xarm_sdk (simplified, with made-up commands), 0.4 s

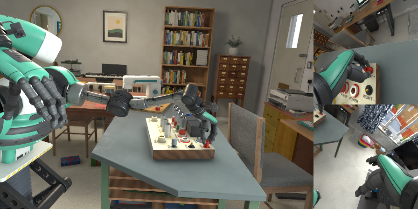R 344 -329 285, 1 0 -100, 100 0 1, 96, tips 15 -12 123, 21 106 124, 4 106 125, -13 107 122, -28 104 102. L 732 168 75, 0 -1 -100, -72 -69 1, 11, tips 15 -33 124, 24 -58 125, 6 -59 125, -10 -40 62, -21 -40 56. Base. Camera 643 -729 433, -13 96 -24, 99 15 5
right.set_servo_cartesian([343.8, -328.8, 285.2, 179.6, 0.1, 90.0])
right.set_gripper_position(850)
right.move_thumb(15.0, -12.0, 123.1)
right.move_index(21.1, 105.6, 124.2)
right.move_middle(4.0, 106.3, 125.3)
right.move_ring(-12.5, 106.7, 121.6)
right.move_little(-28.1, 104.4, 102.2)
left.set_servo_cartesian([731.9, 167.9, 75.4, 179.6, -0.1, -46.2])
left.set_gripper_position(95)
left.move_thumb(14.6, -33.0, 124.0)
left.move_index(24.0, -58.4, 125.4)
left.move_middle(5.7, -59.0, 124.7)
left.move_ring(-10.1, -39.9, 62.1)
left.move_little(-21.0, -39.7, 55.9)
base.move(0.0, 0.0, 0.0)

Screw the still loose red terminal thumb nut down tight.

right.set_servo_cartesian([343.5, -328.2, 285.5, 179.6, 0.1, 90.0])
left.set_servo_cartesian([732.6, 169.3, 75.8, 179.3, -0.6, -92.6])
left.set_gripper_position(0)
left.move_thumb(16.7, -51.6, 118.0)
left.move_index(22.1, -49.2, 122.2)
left.move_middle(5.5, -51.3, 121.2)
left.move_ring(-10.1, -41.0, 57.8)
left.move_little(-21.2, -40.3, 53.0)
base.move(0.0, 0.1, 0.0)
